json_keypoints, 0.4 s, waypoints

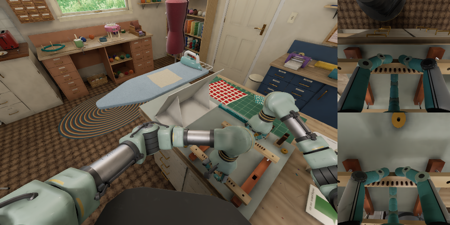R 537 -358 979, -1 3 -100, -97 -25 0, 29, tips 0 -19 145, 13 4 145, -31 15 146. L 344 -162 980, 0 1 -100, 26 97 1, 29, tips 0 20 145, 14 -4 145, -30 -16 147. Base. Head 7 44. Camera 108 6 1542, 71 8 -70, 11 -99 0
{"right": {"points": [538.1, -361.4, 1098.4, 561.1, -351.3, 978.6, 513.8, -363.7, 978.5], "thumb": [0.0, -19.1, 144.6], "index": [13.2, 4.3, 145.2], "middle": [-30.8, 15.5, 146.5]}, "left": {"points": [344.6, -163.1, 1100.3, 350.6, -138.3, 980.5, 337.9, -186.1, 980.2], "thumb": [0.0, 20.0, 144.9], "index": [13.6, -3.8, 145.0], "middle": [-30.2, -15.6, 147.1]}, "base": [0.0, 0.0, 0.000], "head": [0.114, 0.775]}

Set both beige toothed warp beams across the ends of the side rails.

{"right": {"points": [538.7, -362.5, 1092.4, 554.9, -353.9, 972.5, 520.9, -362.8, 972.4], "thumb": [0.0, -17.7, 144.2], "index": [6.3, 3.7, 142.2], "middle": [-20.3, 10.6, 143.5]}, "left": {"points": [344.2, -161.9, 1094.1, 348.8, -144.6, 974.1, 339.8, -178.2, 974.0], "thumb": [0.0, 18.8, 143.9], "index": [7.2, -3.7, 142.0], "middle": [-19.1, -10.0, 143.2]}, "base": [-0.1, -0.6, 0.001]}
